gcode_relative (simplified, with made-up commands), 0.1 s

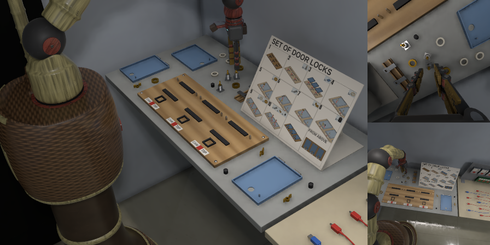R 728 204 896, 0 0 -100, 23 97 0, 32. Base. Camera 86 -1443 1959, 19 77 -61, 95 -31 -10

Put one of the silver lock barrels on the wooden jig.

G91 G1 X-0.2 Y0.0 Z-4.8 A0.0 B0.1 C-0.5 S32.3
